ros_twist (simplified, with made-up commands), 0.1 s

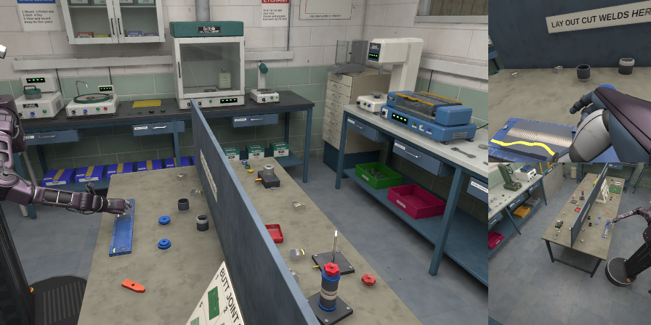R 424 -344 69, 24 69 -69, 94 -34 -2, 46, tips 13 -1 105, 13 79 105, 5 37 62, -9 34 54, -18 33 49. Base. Camera 273 -1687 812, 45 80 -40, 87 -49 -1

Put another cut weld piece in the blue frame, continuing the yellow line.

twist: {linear: {x: -0.078, y: -0.042, z: 0.065}, angular: {x: 0.02, y: 0.00, z: -0.68}}
gripper: {position: 0.046}
thumb: {thumb_x: 0.000, thumb_y: 0.000, thumb_z: 0.000}
index: {index_x: 0.000, index_y: 0.000, index_z: 0.000}
middle: {middle_x: 0.000, middle_y: 0.000, middle_z: 0.000}
ring: {ring_x: 0.000, ring_y: 0.000, ring_z: 0.000}
little: {little_x: 0.000, little_y: 0.000, little_z: 0.000}
cmd_vel: {linear: {x: 0.000, y: 0.000}, angular: {z: 0.00}}
